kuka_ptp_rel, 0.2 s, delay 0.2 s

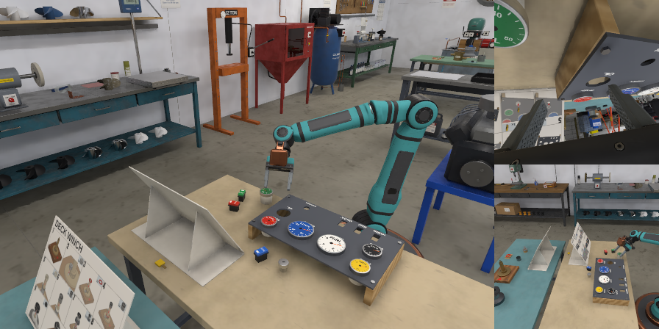R joints 50 -15 121 51 71 -96, 486 -253 965, 66 36 -66, -48 88 0, 82. Base. Camera 1383 393 1603, -67 -60 -44, -66 75 -1

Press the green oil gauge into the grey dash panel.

PTP_REL {A1 2.14, A2 3.00, A3 -1.19, A4 -1.59, A5 3.40, A6 -5.75}
